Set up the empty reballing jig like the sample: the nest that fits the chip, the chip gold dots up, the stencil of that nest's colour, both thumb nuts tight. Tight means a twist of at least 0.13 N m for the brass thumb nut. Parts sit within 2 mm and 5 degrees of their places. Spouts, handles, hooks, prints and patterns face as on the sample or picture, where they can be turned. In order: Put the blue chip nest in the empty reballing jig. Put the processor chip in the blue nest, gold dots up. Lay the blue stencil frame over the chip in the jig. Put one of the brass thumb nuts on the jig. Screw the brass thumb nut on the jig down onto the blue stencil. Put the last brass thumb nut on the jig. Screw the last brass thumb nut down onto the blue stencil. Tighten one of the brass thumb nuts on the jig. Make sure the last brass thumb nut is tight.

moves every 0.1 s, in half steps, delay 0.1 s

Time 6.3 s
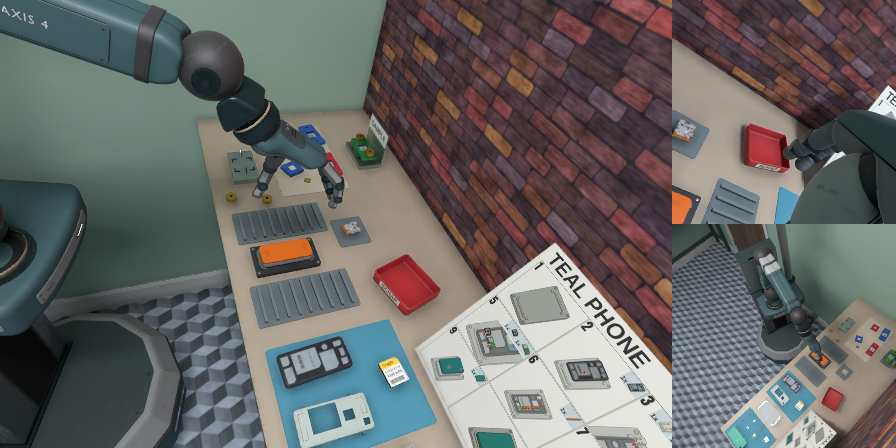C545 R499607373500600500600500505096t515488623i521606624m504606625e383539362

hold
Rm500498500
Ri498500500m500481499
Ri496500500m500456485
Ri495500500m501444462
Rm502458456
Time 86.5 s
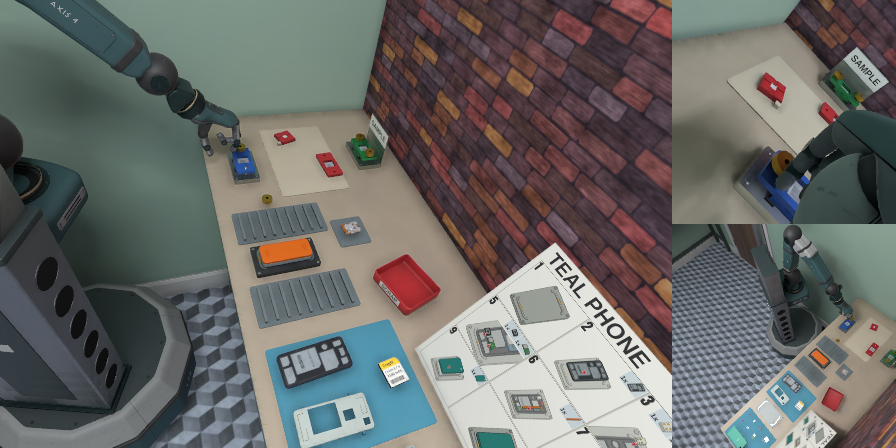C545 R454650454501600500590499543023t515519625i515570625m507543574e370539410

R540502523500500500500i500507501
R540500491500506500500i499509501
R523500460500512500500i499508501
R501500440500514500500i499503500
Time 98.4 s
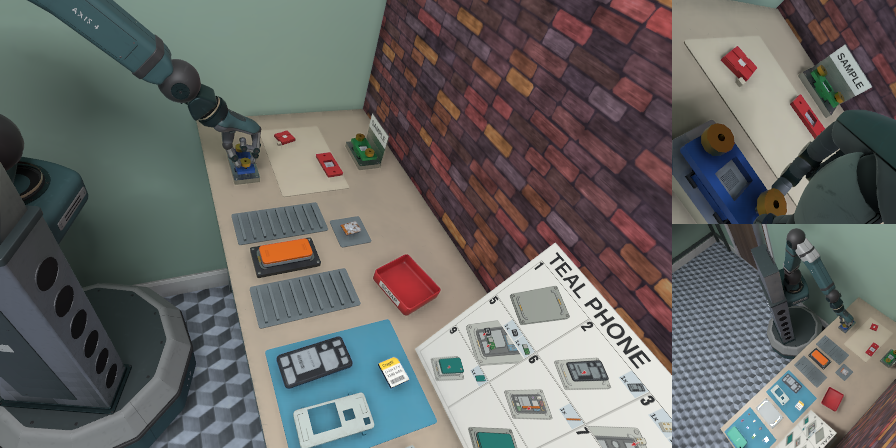C545 R469649442509599488588498548009t516530624i516564625m507545562e377540410

hold
hold
R501500498506512505500
R502498496514524512500
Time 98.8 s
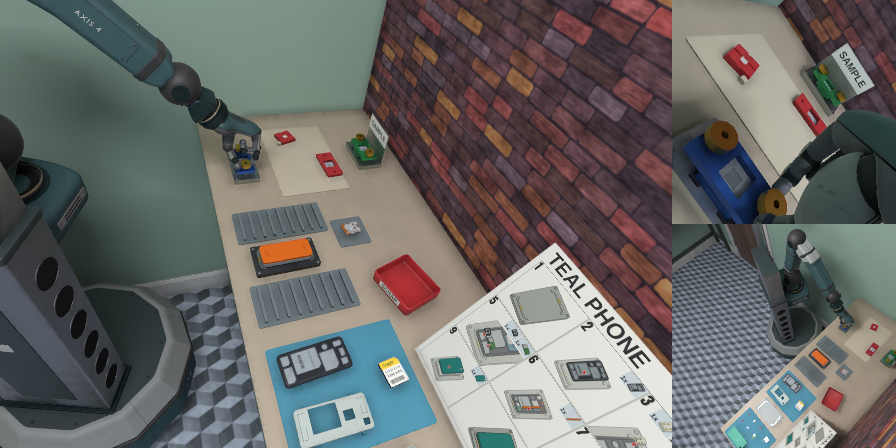C545 R469650442509599488588498547009t515531624i516564625m507545562e377541411

R502498496519528512500
R502500496516526508500t502509498i501490497
R501500498512516504500t500503499i500497499
Rt500499500i500501500
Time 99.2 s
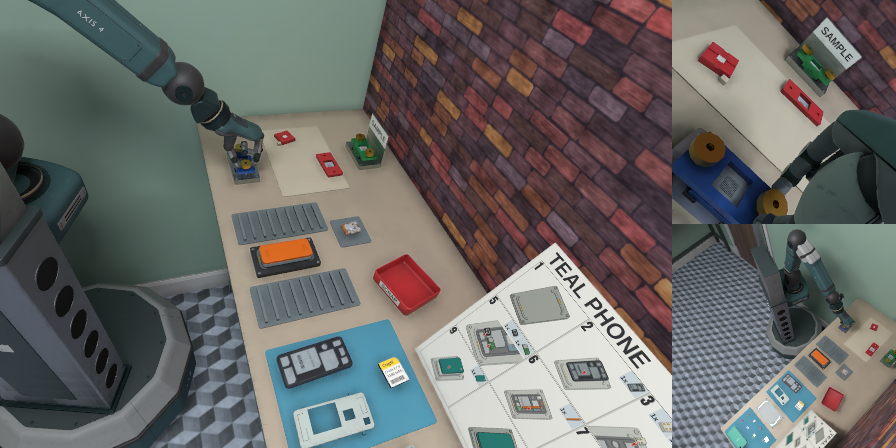C545 R469650442500600499596500530009t516530624i515564625m507545562e378541410

R498500499500502500500t500497500i500503500
Rt500495500i500505500
R501500498t500489500i500510500m500499505
R501500498500500500500t500491500m500499506
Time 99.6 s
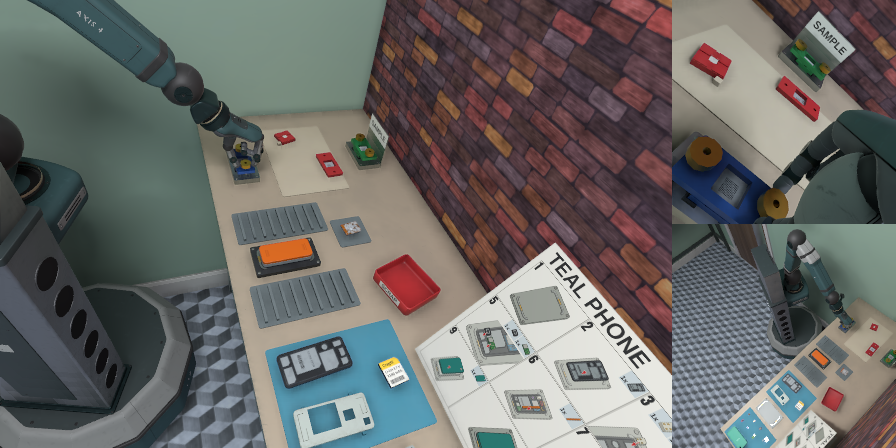C545 R469650441500600500596500528015t515526624i515568625m507545563e378541410

R500500500i500505500m499501507
Rm499500506
Rm500500505
R497500496m500499504
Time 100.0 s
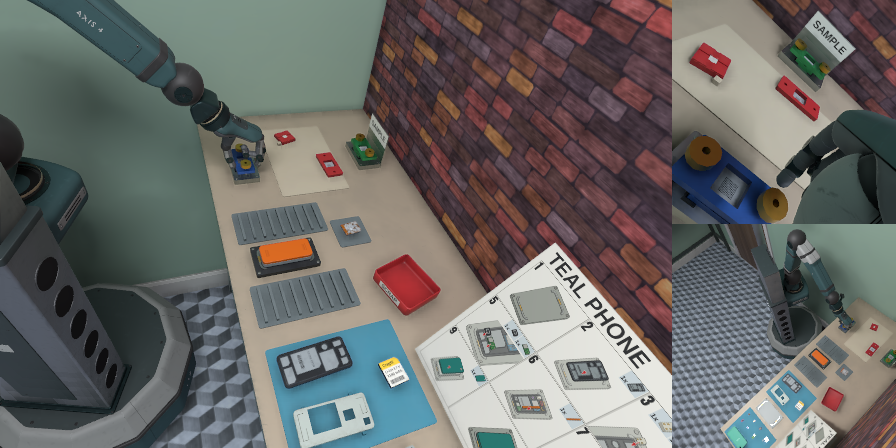C545 R469650441500600500596500528026t515518624i515575625m506544571e378541410

R485500477500504500500
R469498459500508500500
R456498467
R454500488500500500500
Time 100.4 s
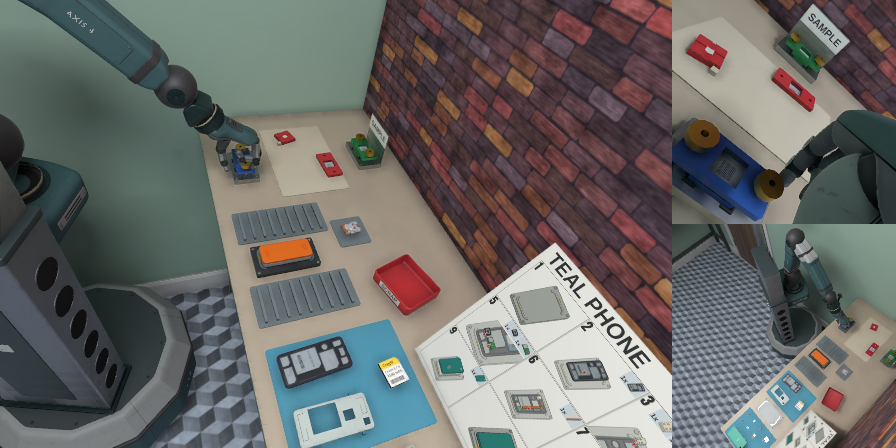C545 R465650436500600500597500525027t515518624i515576625m506543574e372539408

R467500517499492502500
R482500540499488502500
R509502549500488500500
R531502545500492500500
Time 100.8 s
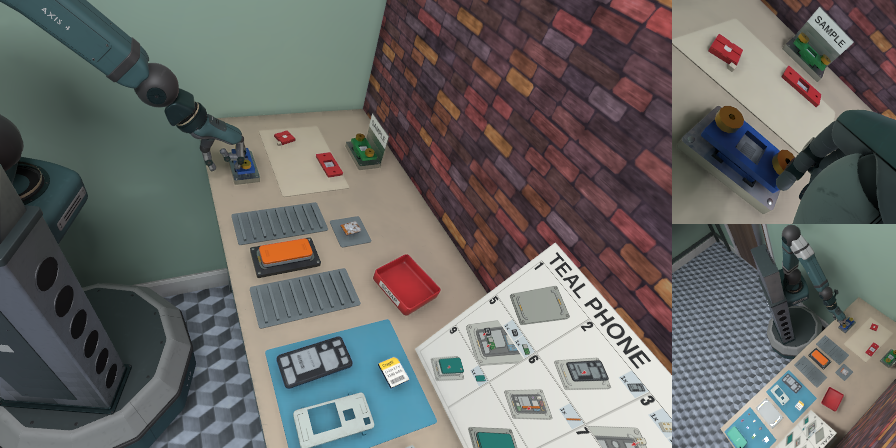C545 R458650440500600500595500530024t515518624i515570625m506543574e370539408

R543502517500500500500i500507501
R540502487500506500500i499509501
R517500462500510500500i499507501
R494500450500512500500
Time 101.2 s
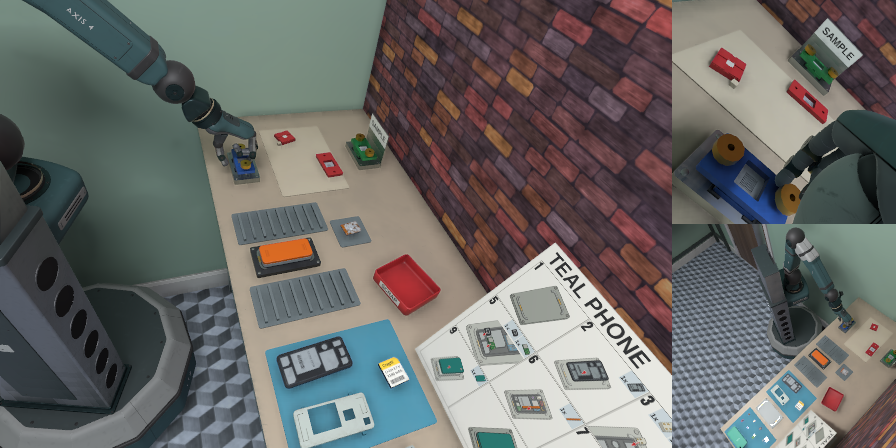C545 R466650441500600500596500529027t515518624i516578625m506543574e375540409

R472500463i499499500
R460500486i499496500
R468500515500494500500i500495500
R482500540499488502500i501494500
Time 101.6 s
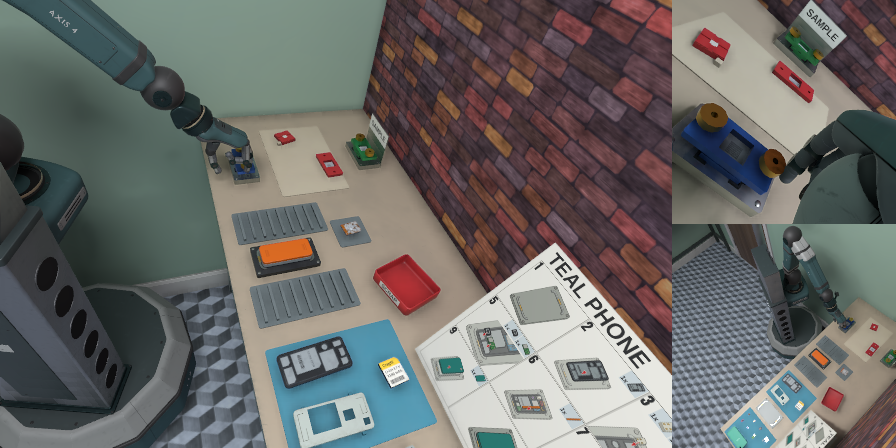C545 R460650436500600501597499525028t515518624i514580626m506543574e369539407

R509500552499488502500i502497500
R533502546500490500500
R541502516500498500500i500507501
R539502486500506500500i499509501
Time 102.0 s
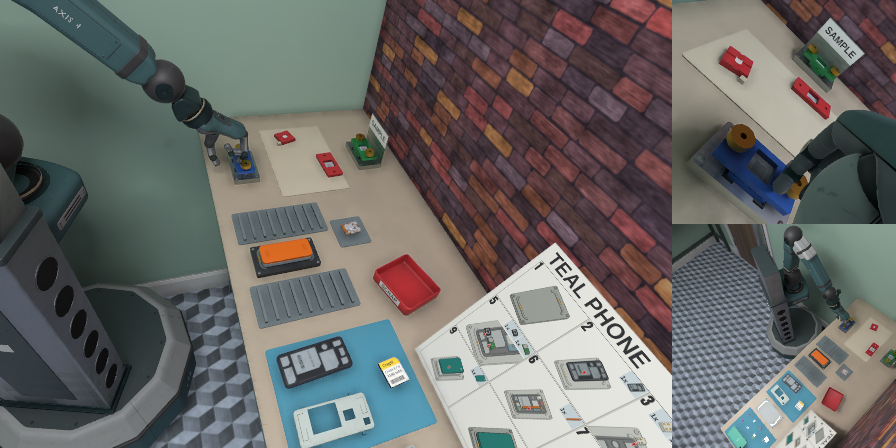C545 R462650444500600500595500532023t515518624i516569625m506543574e374540410

R517500462500512500500i498507500
R494500450500512500500
R473500461500508500500
R461500484500502500500i500496500
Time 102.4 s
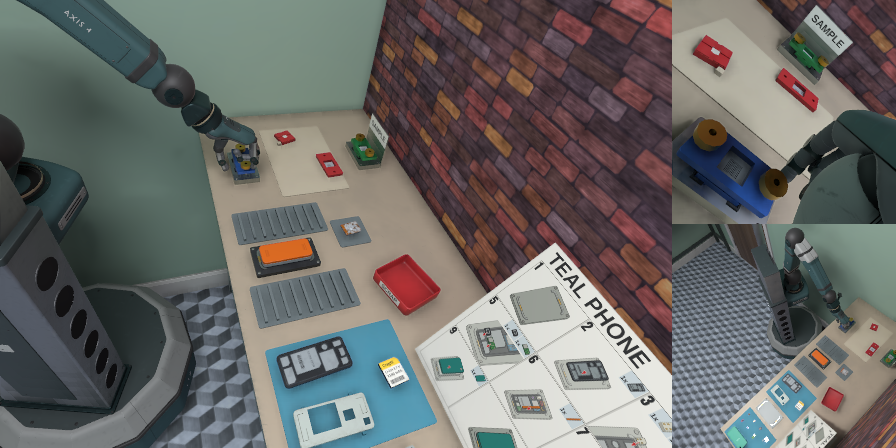C545 R464650436500600500597500525028t515518624i514580625m506543574e372540408

R468500515500494500500i501496500
R484500541500488500500i501496500
R510502550500488500500i502498500
R532502543500490500500
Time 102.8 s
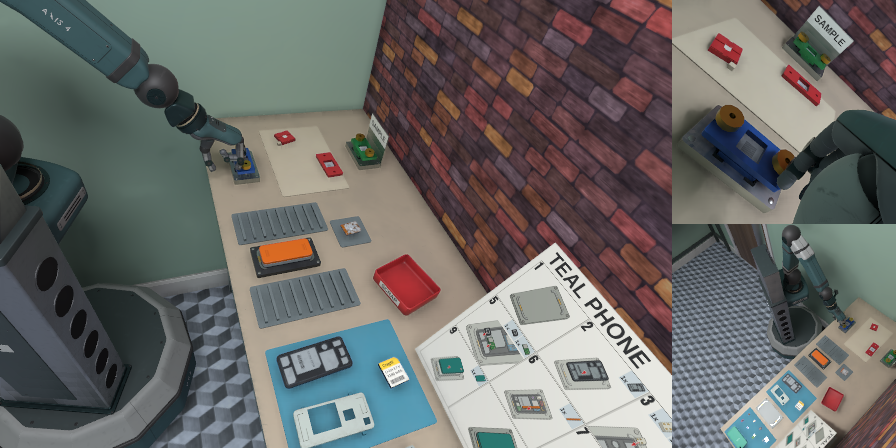C545 R459650440500600500596500529024t515518624i515570625m506543574e370539408

R541502516500498500500i500507501
R540502491500506500500i499509501
R528500485i498507501
R516500490500504500500
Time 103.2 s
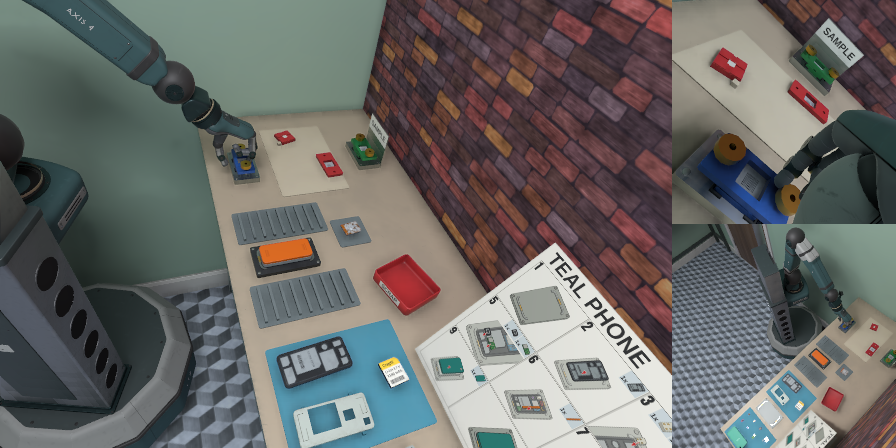C545 R466650442500600500596500530026t515518624i516576625m506543574e376540410

R508500497i499500500
Ri500498499
hold
Ri500498500
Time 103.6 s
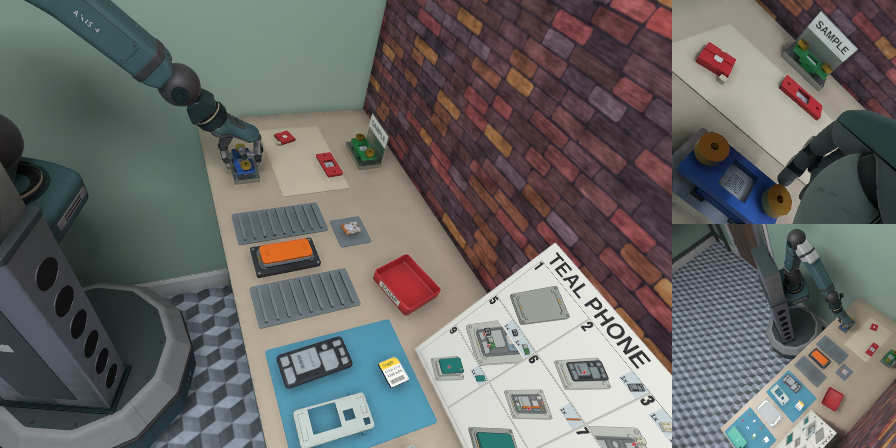C545 R467650441500600500596500529026t515518624i515576625m506543574e377540410

R498500495
R489500472500506500500
R475500451500510500500
R463500459500508500500
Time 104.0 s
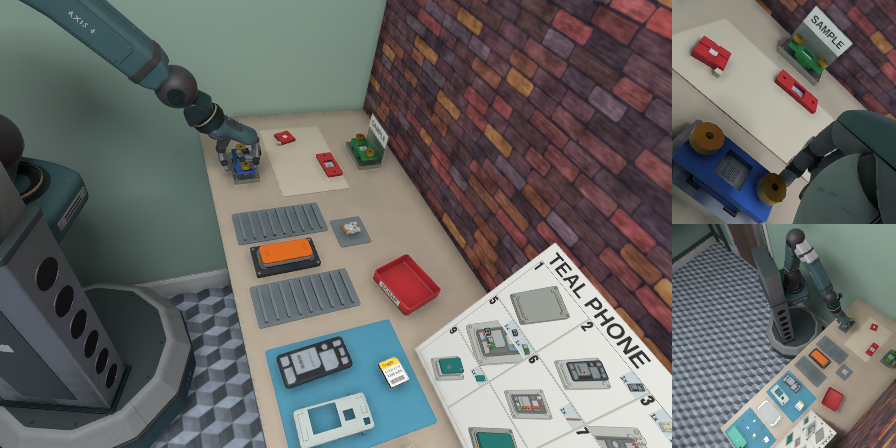C545 R465650436500600500597500525027t515518624i515576626m506543574e374540409

R459500484500502500500
R469500520499492502500
R488500550499486502500
R512500560500486500500
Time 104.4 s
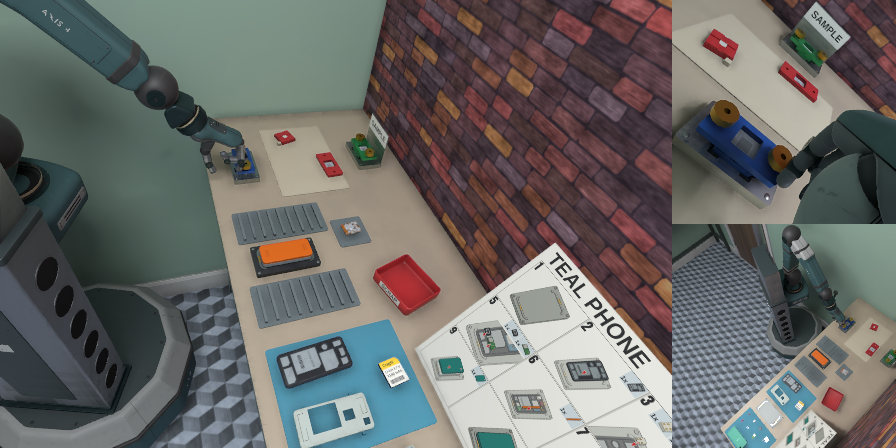C545 R459650438500600500596500529024t515518624i515570625m506543574e369539408

R533502555500488500500i501505500
R541502521500498500500i500509501
R533502483500508500500
R510498454500514500500i500501500
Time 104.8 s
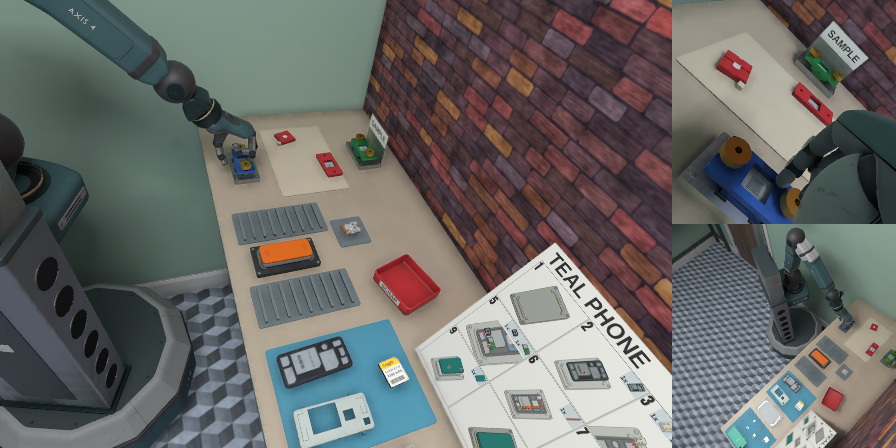C545 R465650443500600500595500531026t515518624i515576625m506543574e375540410

R491500439500514500500
R469500451500510500500i500496500
R459500479500502500500i500494500
R470500519500492500500i500498500
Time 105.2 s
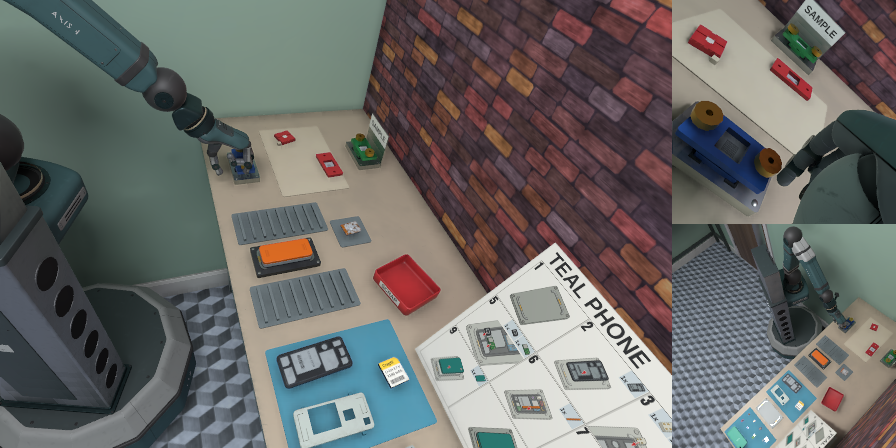C545 R460650434500600500597500524026t515518624i515575625m506543574e369539407

R488500550500486500500
R512500560500486500500i500501500
R533500555500490500500i500506501
R541502521500498500500i499508501
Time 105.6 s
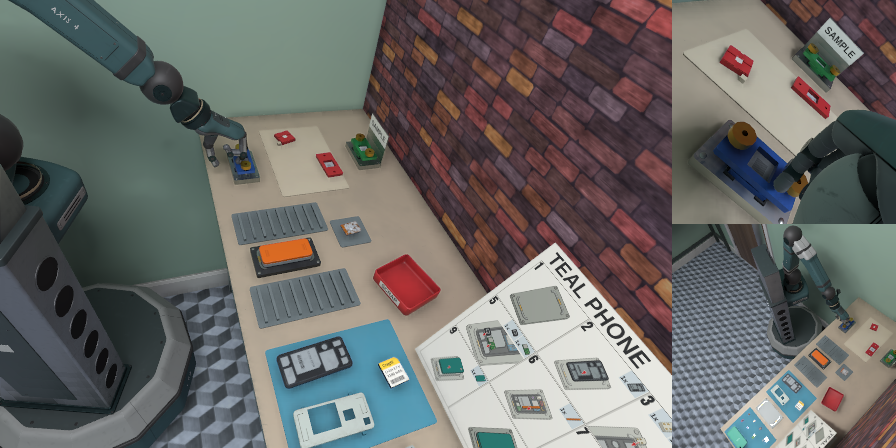C545 R462650444500600500595500533025t515518624i516573625m506543574e373540410

R531502482500506500500i499503500
R509500451500514500500
R490498436500516500500i500499500
R469500451500510500500
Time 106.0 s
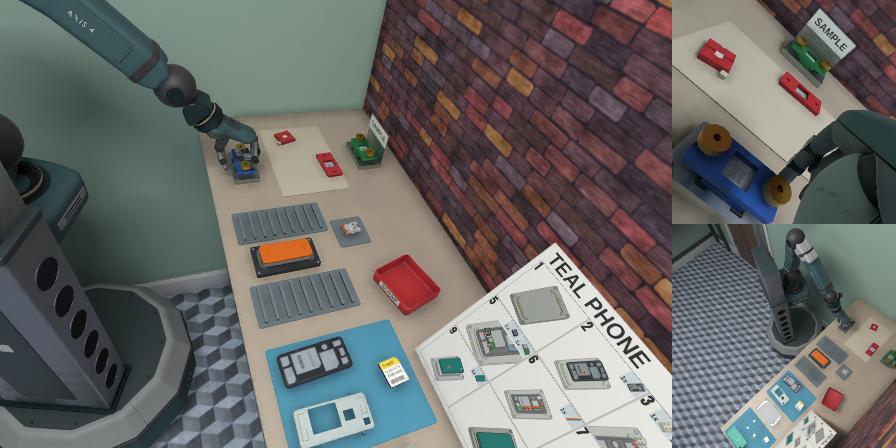C545 R465650437500600500597500525028t515518624i514579626m506543574e373540409

R459500479500502500500i501495500
R470500519500492500500i500498500
R488500550500486500500
R512500560499486502500
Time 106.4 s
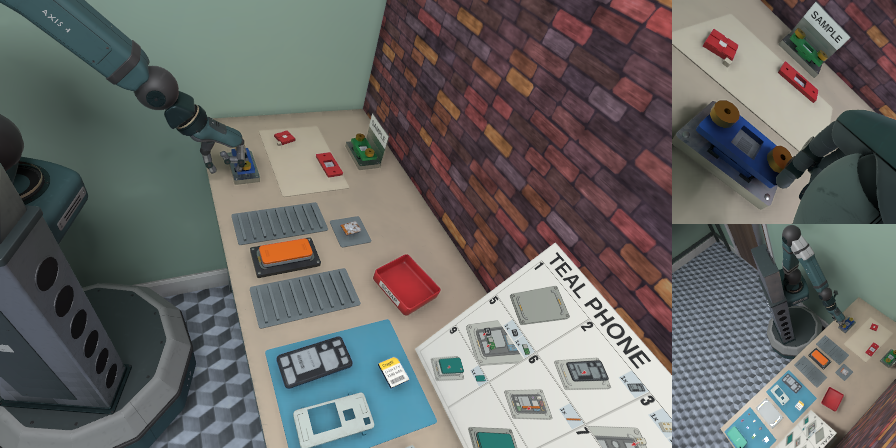C545 R459650439500600500596499529024t515518624i515570625m506543574e369539408

R533500555499488502500i500505500
R542502528500496500500i500508501
R531502500500504500500i500504500
R506500488i500501500
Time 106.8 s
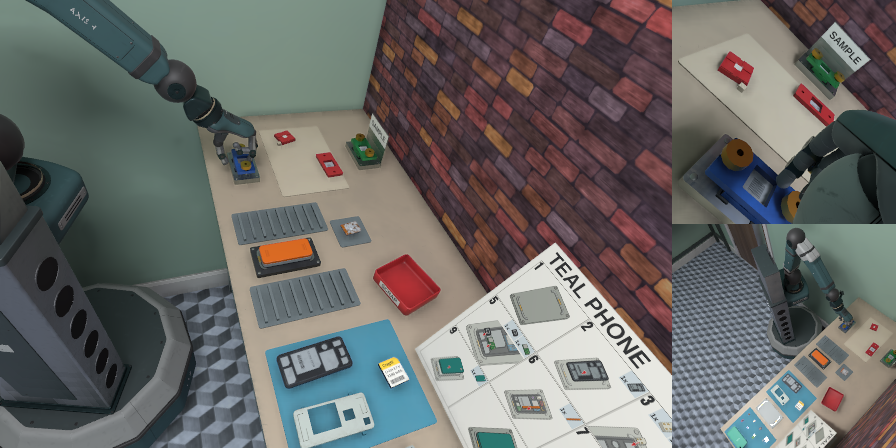C545 R465651445500600500595500532026t515518624i515576625m506543574e376540410

R485500486i500499500
R487498482501504498500
R499498479501506498500
R506500479500506500500
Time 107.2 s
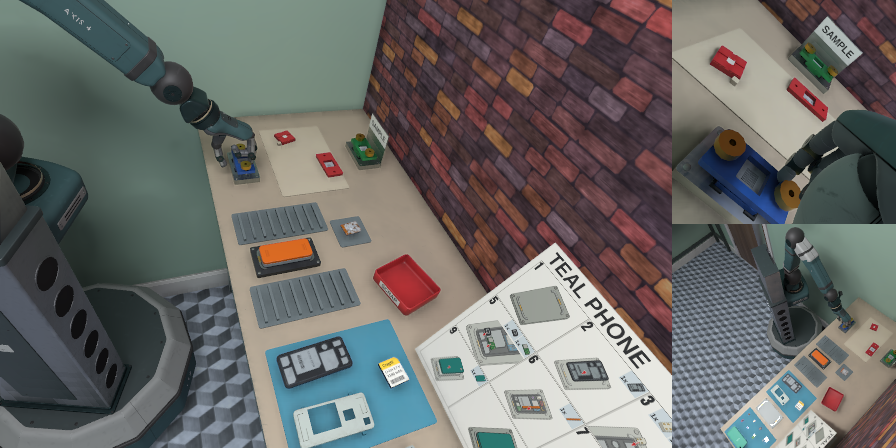C545 R464650442501600500596499529029t515518624i516581626m506543574e374540409

R510500480i498493499
R517502493i498491499
R521502506i499490499
R511500519500496500500i500492499
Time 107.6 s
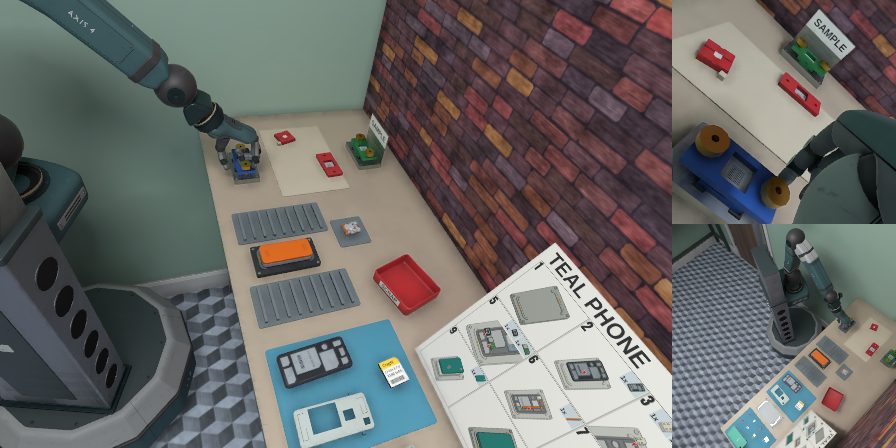C545 R467651441500600500596500528026t515518624i515574625m506543574e377540410

R493498523500494500500i500498500
R478498511500496500500i500502500
R473500495
R485500486500502500500i500502500
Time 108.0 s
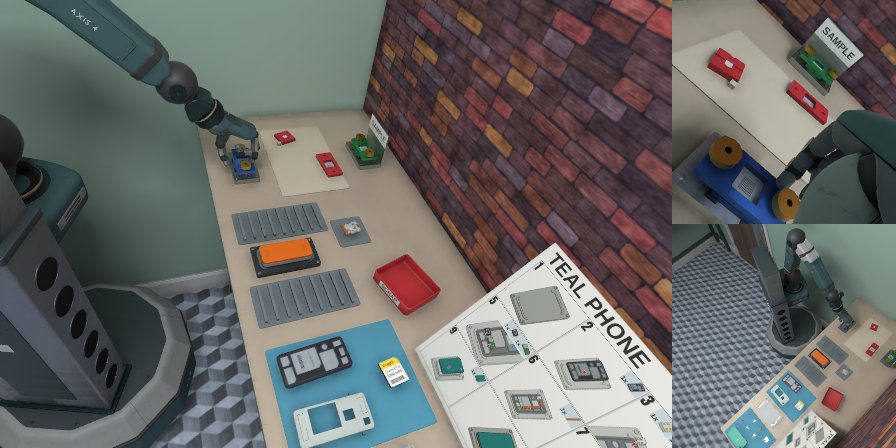C545 R464650443500600500595500531027t515518624i515577625m506543574e374540410

R499502479500504500500
R506502479499506502500i500495500
R508502479499506502500i499493500
R515502492i499491500
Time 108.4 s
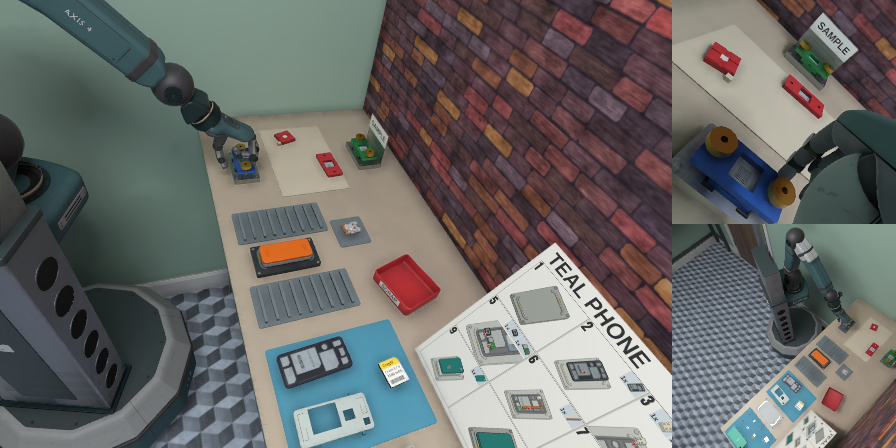C545 R465650440500600500596500528029t515518624i515581626m506543574e374540409

R522500505500500500500i499490499
R517500506i500492499
R508500502i500498500
Ri500502500
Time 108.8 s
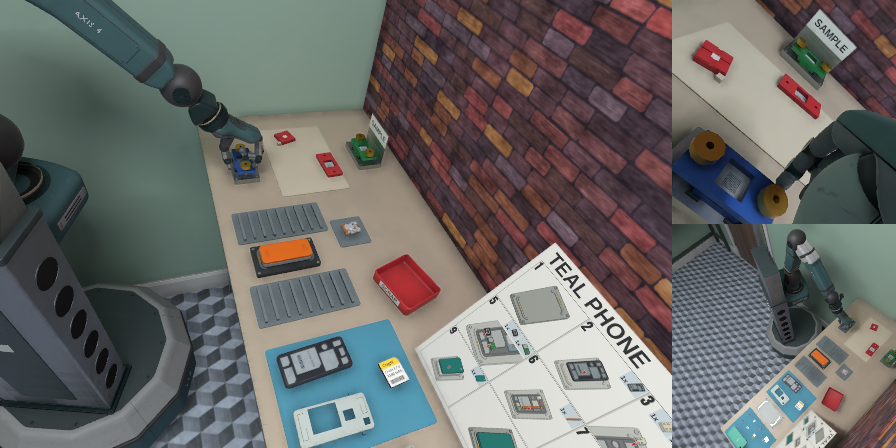C545 R468650441500600500596500528024t515518624i515572625m506543574e377541410

Ri500503500
R501500503
R497498519500496500500
R493498537500490500500
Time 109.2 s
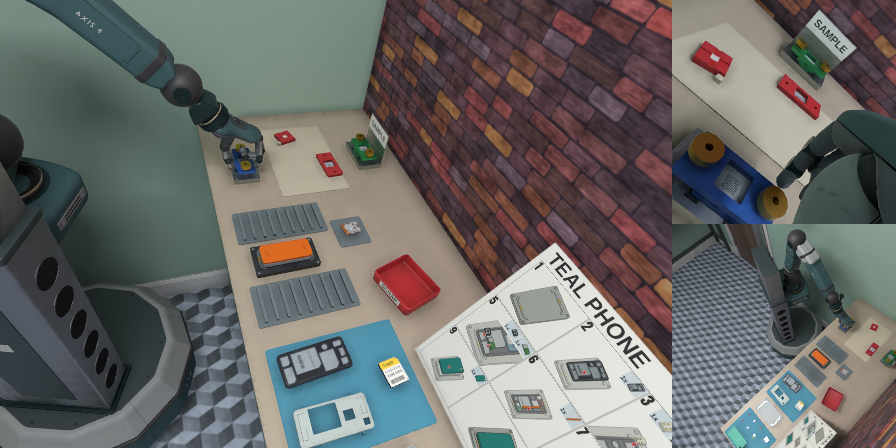C545 R468650442500600500596500529026t515518624i515574625m506543574e377541410

R486498554500486500500
R480500562500484500500
R477502558500484500500
R477502549500488500500
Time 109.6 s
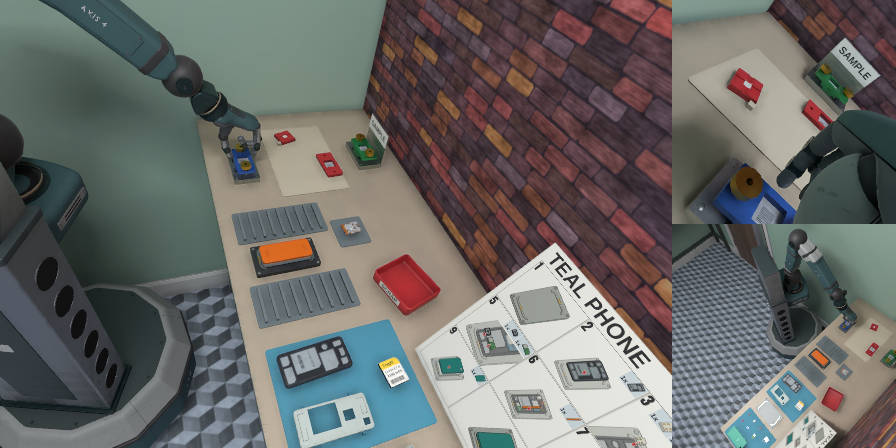C545 R465650454500600500592500540026t515518624i515575625m506543574e377541413

R478502538502490501500
R477500527
R476500508500496500500
R475500492500498500500
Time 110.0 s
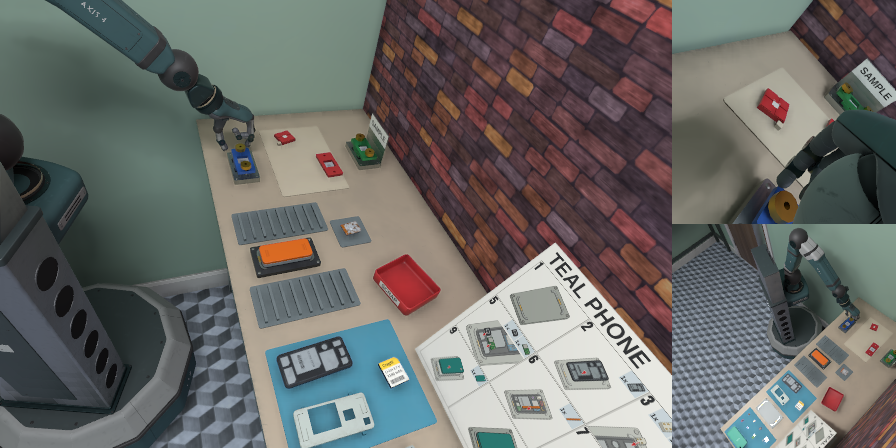C545 R460650459500600500590500544026t515518624i515575625m506543574e376540413

R488500485500502500500
R503500481500506500500
R511500479500506500500
R512500481499506502500i499493500
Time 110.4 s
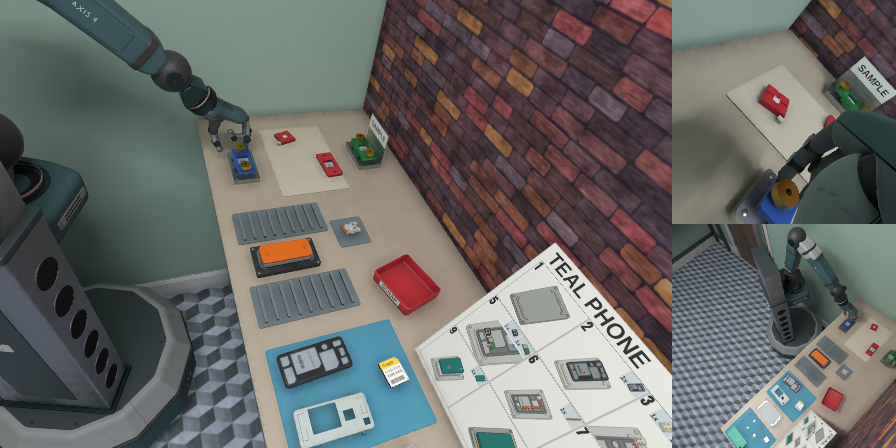C545 R460650456501600500591499542029t515518624i516581626m506543574e374540412

R516500495i499491500
R520500510500500500500i500490499
R508500520500496500500i500492499
R491500522500494500500i500497500
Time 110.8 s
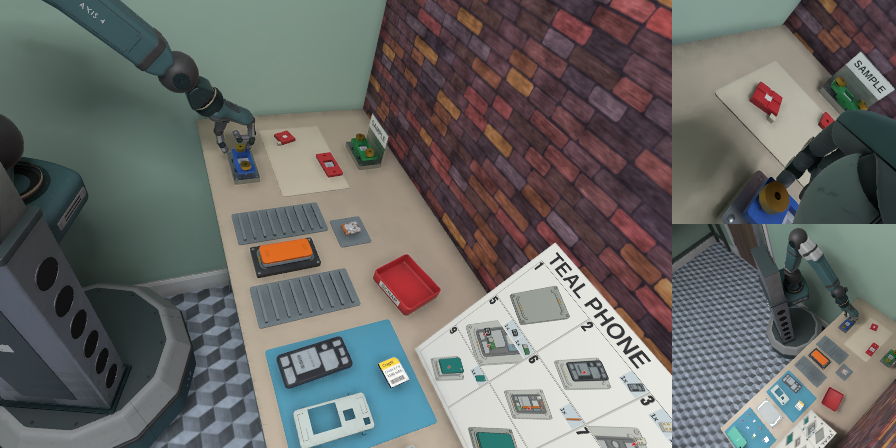C545 R462650458500600500591500542024t515518624i515572625m506543574e377541413

R478500509i500502500
R474500494i500504500
R489500483500502500500i500503500
R502500479500504500500
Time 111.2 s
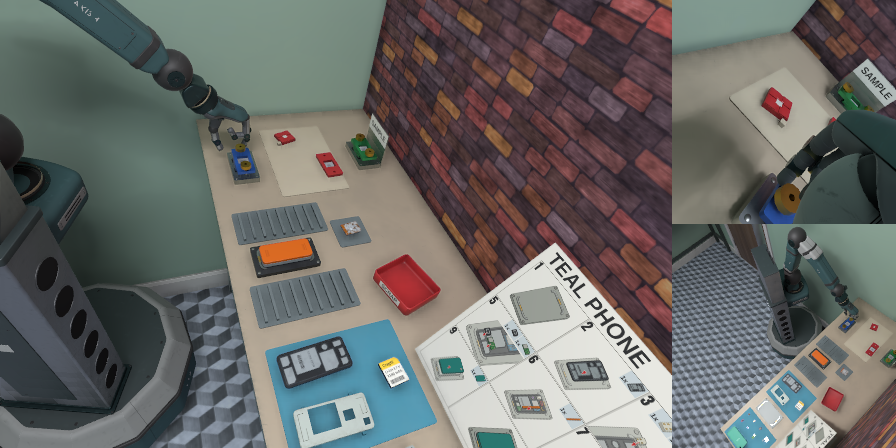C545 R458650457500600500590500544028t515518624i516580625m506543574e374540412

R508500479500506500500i500495500
R511500483i499492500
R518502496i499490499
R521502511i499489499
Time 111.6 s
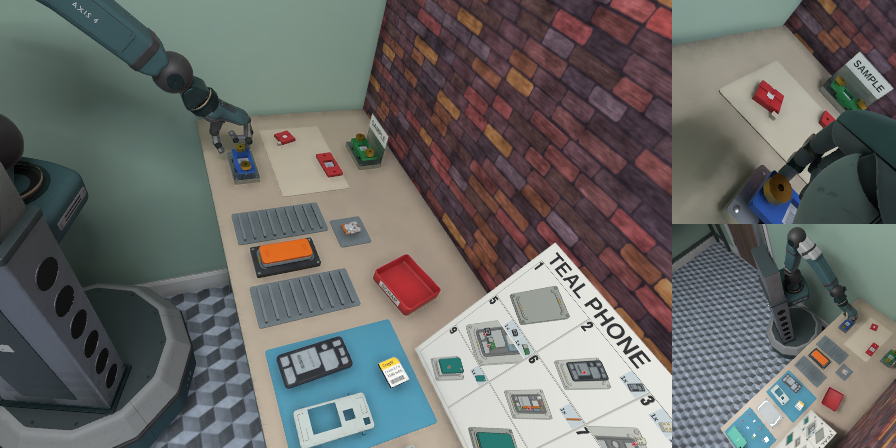C545 R461650456500600500591500542028t515518624i515578626m506543574e375540412

R508500520500496500500i500492499
R489498521500494500500i500497500
R476500508500496500500i500502500
R475500492i500504500
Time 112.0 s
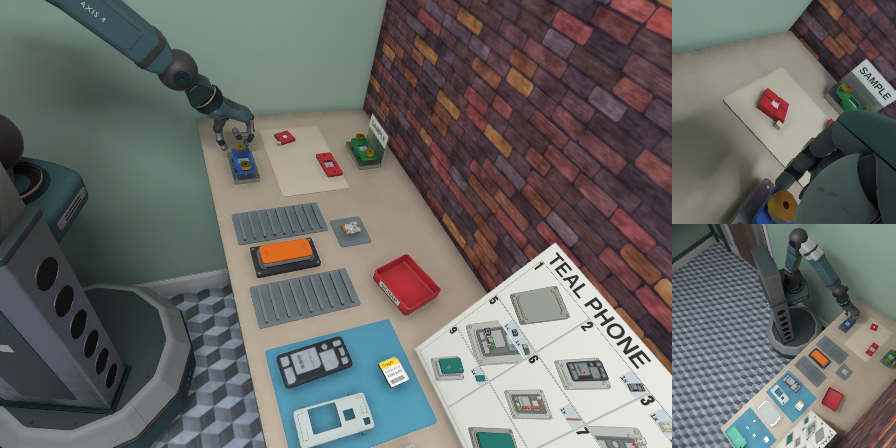C545 R460650459500600500590500544025t515518624i515572625m506543574e376540413

R489500483500502500500i500503500
R503500481500504500500
R510502480500506500500i500495500
R512500481i499493500
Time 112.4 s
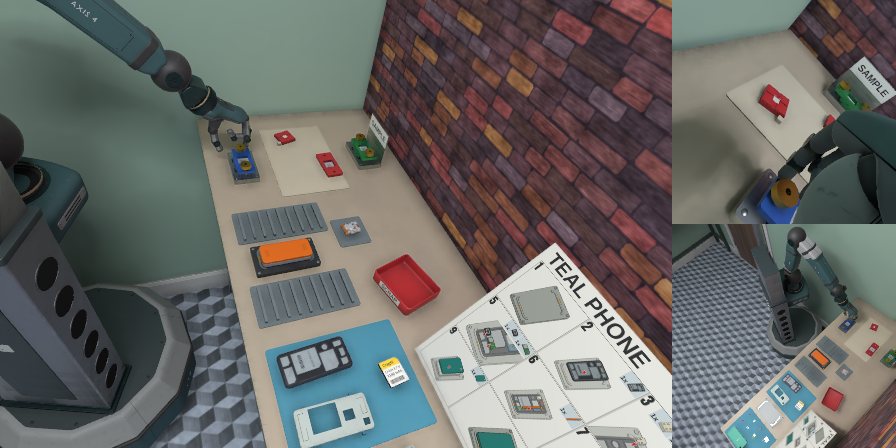C545 R459650456501600500591499542029t515518624i516581626m506543574e374540412

R516500495i499491500
R520502510499500502500i499490499
R508502520499496502500i500491499
R491500522500494500500i500496499
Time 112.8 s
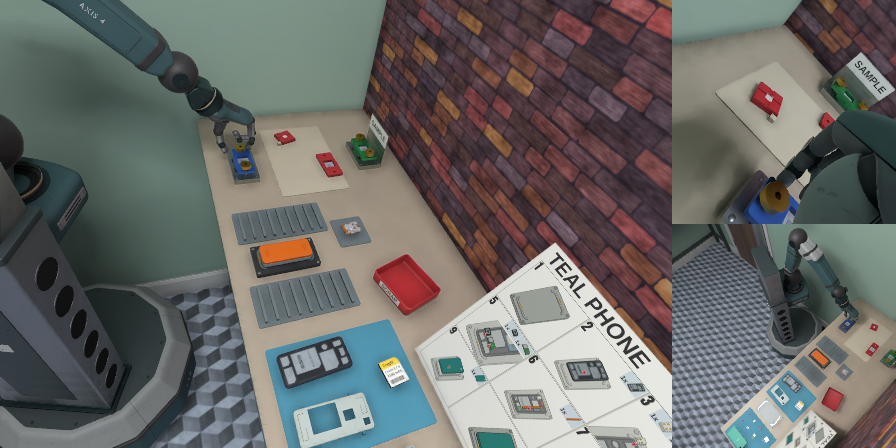C545 R462651458500600500590500543025t515518624i515572625m506543574e377541413

R478498509i500502500
R474500494
R489500483500502500500i500503500
R502500479500506500500i500499500
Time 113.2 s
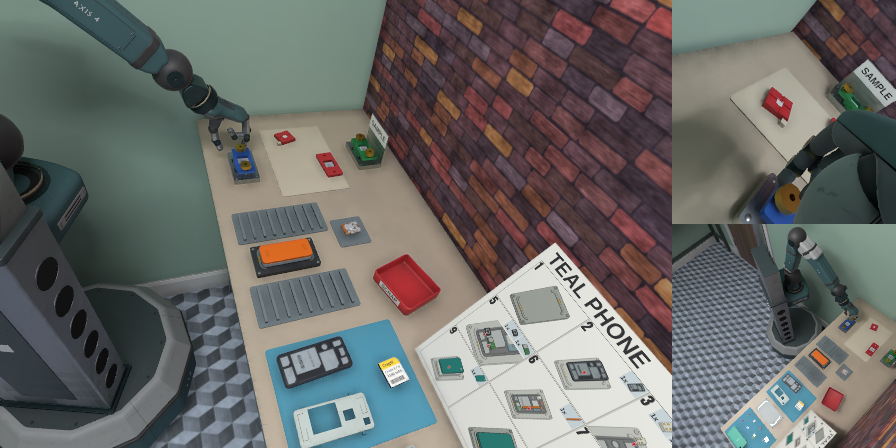C545 R458650457500600500590500544028t515518624i516579625m506543574e374540412

R510500480
R512500481500504500500i499493500
R519502494i499491500
R523502507i499490499
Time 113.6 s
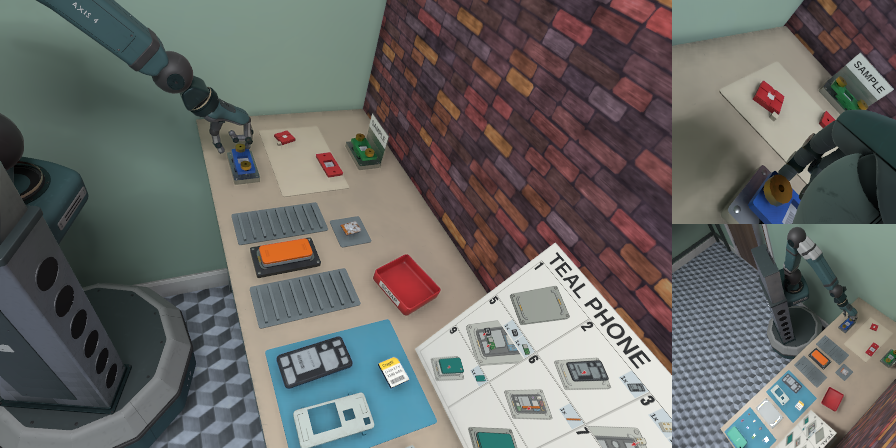C545 R461650455501600500591499542028t515518624i515578626m506543574e375540412

R515500510i500492499
Ri500499500
R500500500500500500500i500502500
R503500499i500503500
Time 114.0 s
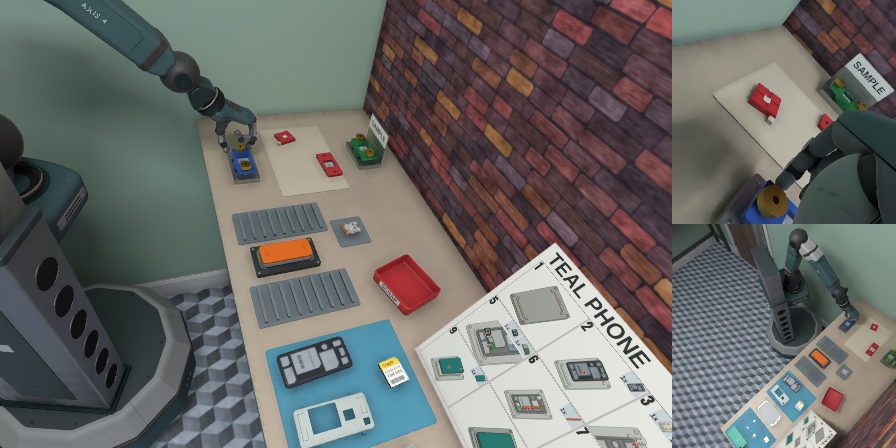C545 R463650457500600500591500542025t515518624i515573625m506543574e377541413

Ri500502500
R500500500498498499500t500501500
R499500502493488496500
R500500504486478493500
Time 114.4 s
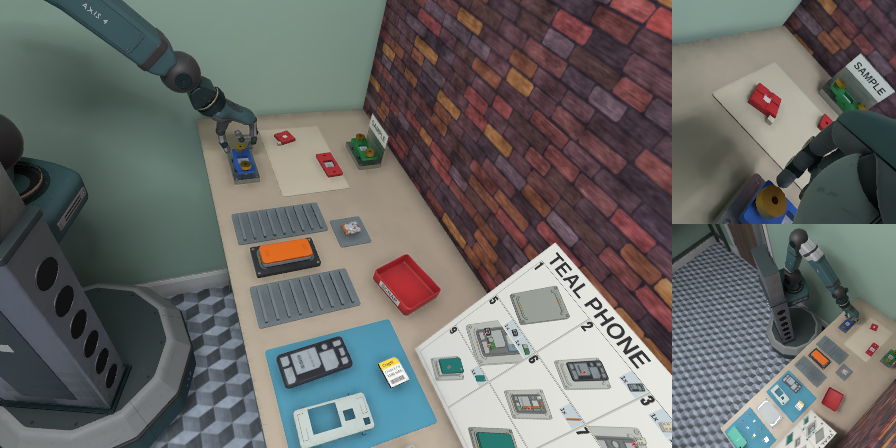C545 R463650457501600498589500545025t515519624i515575625m506543574e377541413

R501500507484472492500t500505500i500495500
R501500507483472489500t500503500i500497500
R500500504484472487500t500506499i500494499
R498500504484472487500t500503500i500497500
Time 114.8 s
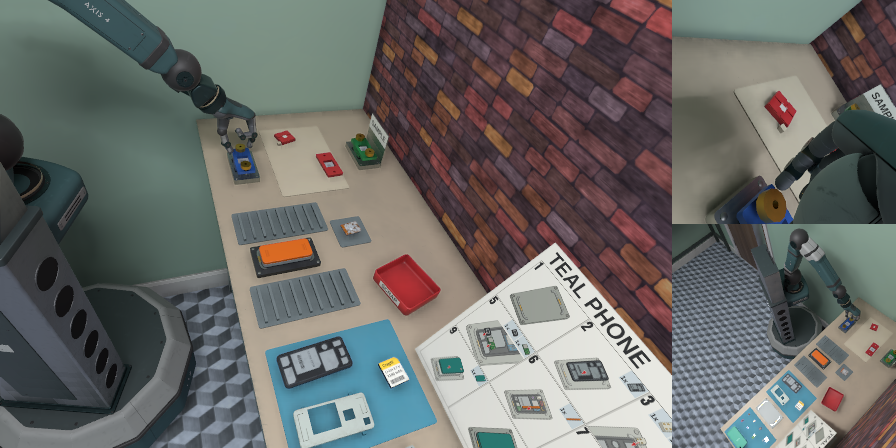C545 R464650457511599487578500562020t515522624i515571625m506543574e377541414

R495502504484472487500t500504500i500495500
R495502504487474486500t500500501i500500501
R497500501491484491500t500505499i500494499m500500499
R500500500t500499500i500501500m500500501
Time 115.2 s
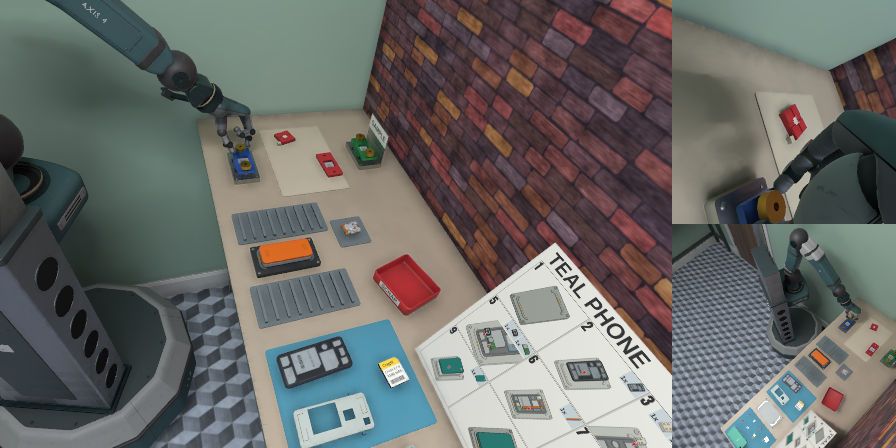C545 R463650458522595480566500575015t515525624i515568625m506543574e377541414

Rm500500501
Rt500502501i500497501m500500501
Ri500496500
Rt500504500i500495500
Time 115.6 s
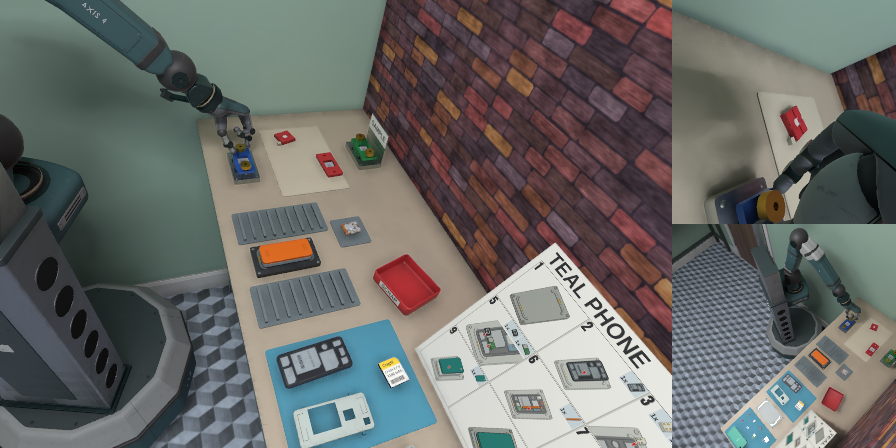C545 R464651458522595480566500575012t515527624i516566626m506543574e377541414

Rt500505500i500494500
Rt500504499i500495499
Rt501511497i502488496m500500497
R500500500t501518494i503482493
Rt501520494i503481493m500500497
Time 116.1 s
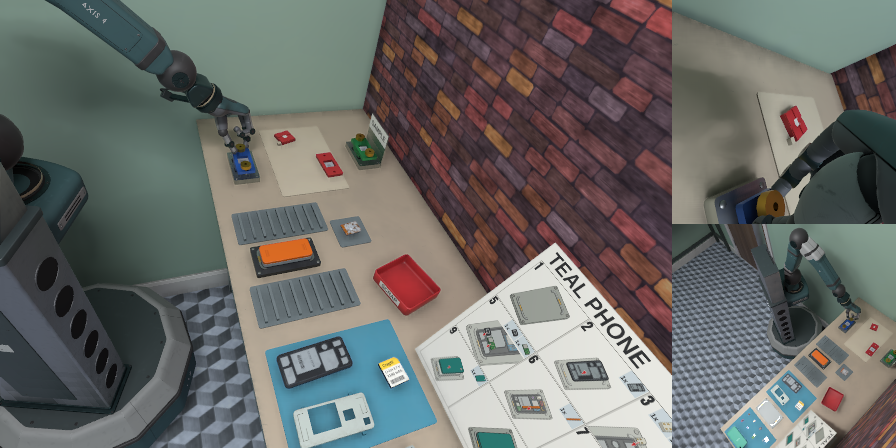C545 R464651458522595480566500575009t516529624i516563625m506543572e377541414

R500498500502502501500i503481493m500500497
R501498498506510505500m500500497
R503498499511520510500m500500497
R504498497513524514500m500500497
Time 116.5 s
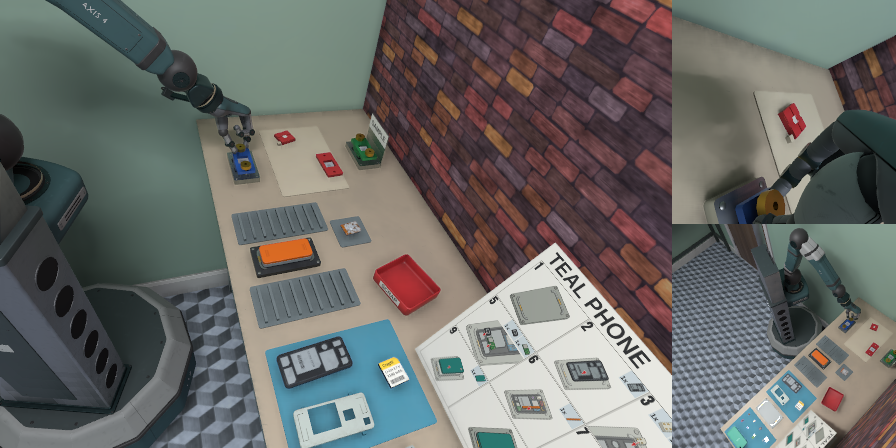C545 R464651458517597483571500570008t515530624i516563625m506544569e377541414

R504498497514526512500
R502498496514526512500m500500497
R503498495515526510500t503520493m500500497
R503498495515526510500
